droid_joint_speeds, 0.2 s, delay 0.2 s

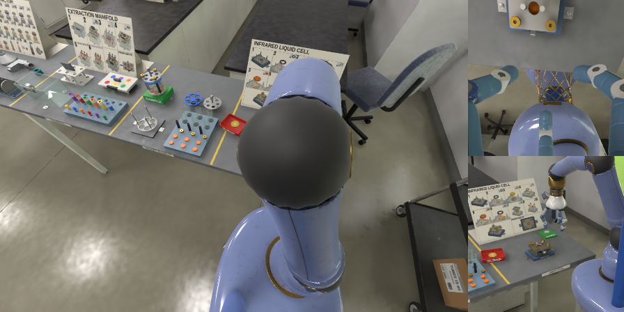R joints -86 23 -91 120 27 63 104, 399 52 191, 0 0 -100, -53 -85 0, 70, tips 0 -43 147, 38 21 147, -37 21 147. Torso joints 528. Base. Camera 8 164 702, 52 10 -85, 18 -98 0

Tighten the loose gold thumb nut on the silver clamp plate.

done
